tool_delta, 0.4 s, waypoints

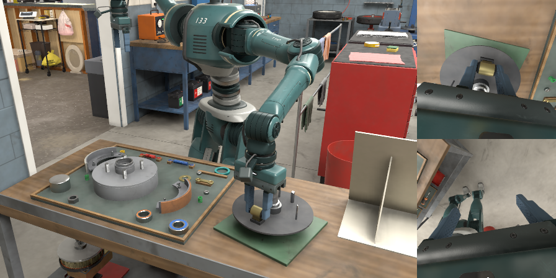R -358 256 1597, 0 100 0, -51 0 86, 110. L 114 498 756, 0 100 0, -75 0 66, 35. Base. Camera 1444, 0 39 92, 100 0 0

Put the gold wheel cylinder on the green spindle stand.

R500500500 L500500507500499499465 B500500500
